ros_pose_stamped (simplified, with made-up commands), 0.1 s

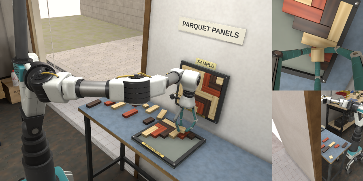R 656 -452 60, -1 1 -100, 100 -5 -1, 36, tips 0 -25 200, 22 13 199, -20 11 199. Base. Camera -162 -1114 797, 53 71 -46, 81 -58 5
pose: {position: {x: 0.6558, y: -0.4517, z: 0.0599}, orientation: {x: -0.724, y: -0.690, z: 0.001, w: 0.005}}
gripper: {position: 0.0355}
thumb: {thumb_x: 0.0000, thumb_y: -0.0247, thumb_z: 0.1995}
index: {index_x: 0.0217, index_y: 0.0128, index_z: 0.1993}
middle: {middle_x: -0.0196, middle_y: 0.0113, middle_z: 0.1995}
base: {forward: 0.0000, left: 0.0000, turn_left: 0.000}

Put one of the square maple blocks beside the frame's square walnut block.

pose: {position: {x: 0.6880, y: -0.5092, z: 0.0573}, orientation: {x: -0.796, y: -0.605, z: 0.002, w: 0.000}}
gripper: {position: 0.0206}
thumb: {thumb_x: 0.0000, thumb_y: -0.0195, thumb_z: 0.1984}
index: {index_x: 0.0154, index_y: 0.0074, index_z: 0.1973}
middle: {middle_x: -0.0153, middle_y: 0.0091, middle_z: 0.1980}
base: {forward: 0.0000, left: -0.0001, turn_left: 0.000}
